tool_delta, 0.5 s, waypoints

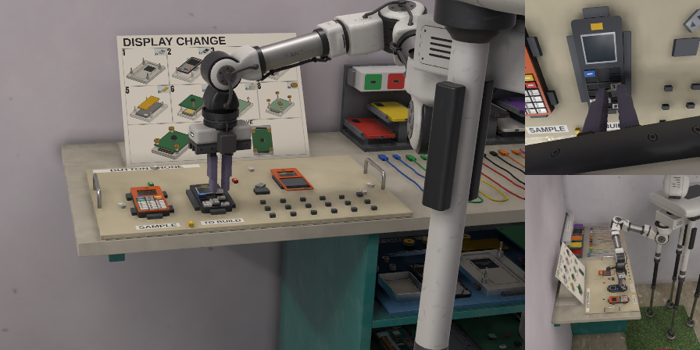R -65 582 1588, 0 100 0, 91 0 40, 14. Base. Camera 633, 1 33 94, 100 -3 0

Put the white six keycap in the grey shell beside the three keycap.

R489504506500500517495
